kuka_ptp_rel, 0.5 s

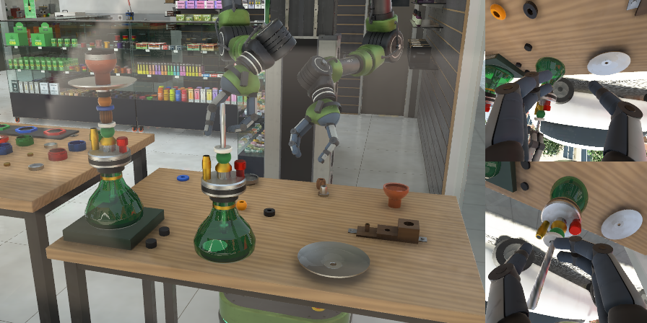R joints -33 18 85 -51 -89 -85, 602 -19 988, 34 -2 -94, -45 88 -17, 38, tips 0 -63 147, 12 -8 133, -12 -7 134. L joints -29 -22 109 -47 -67 -55, 433 121 901, 55 -24 -80, 34 94 -5, 55, tips 0 43 146, 12 -29 146, -12 -29 147. Torso joints 757. Base. Camera 1652 321 1277, -91 -28 -31, -29 96 0

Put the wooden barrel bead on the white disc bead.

R: PTP_REL {A1 4.41, A2 -14.71, A3 20.37, A4 10.08, A5 6.65, A6 -17.19}
R: GRIP(41.8)
R: SET_thumb({thumb_x 0.0, thumb_y -0.9, thumb_z -1.1})
L: PTP_REL {A1 -12.30, A2 3.74, A3 -9.38, A4 11.22, A5 -26.81, A6 35.45}
L: GRIP(32.9)
L: SET_thumb({thumb_x 0.0, thumb_y -7.1, thumb_z -1.0})
L: SET_index({index_x 0.0, index_y 1.7, index_z -0.2})
L: SET_middle({middle_x 0.0, middle_y 1.7, middle_z -0.7})
